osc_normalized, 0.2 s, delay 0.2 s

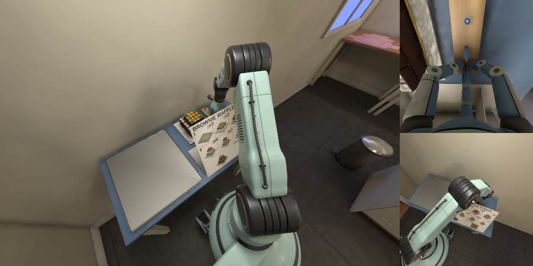R 463 -294 43, 0 0 -100, -48 -88 0, 15, tips 0 -16 147, 13 8 147, -13 8 146. Base. Camera 32 166 700, 48 -36 -80, -60 -80 0

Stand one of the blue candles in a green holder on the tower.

[0.000, 0.000, 0.000, 0.000, 0.000, 0.000, 0.98, 0.000, 0.017, 0.001, -0.011, -0.006, 0.002, 0.008, -0.007, 0.001, 0.000, 0.000, 0.000]
